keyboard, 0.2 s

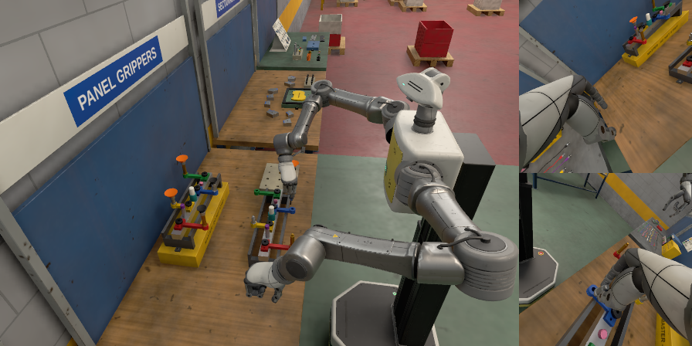R 94 966 1174, 0 100 0, 9 0 -100, 2, tips 16 37 134, 18 62 135, 7 48 68, -11 47 60. L -27 801 556, 0 100 0, 92 0 -38, 26, tips 14 -21 134, 16 -80 136, 7 -47 80, -11 -44 71. Base. Camera 1134, -3 58 81, 100 5 0

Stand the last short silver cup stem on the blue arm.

R> d1 f14 s17 x2
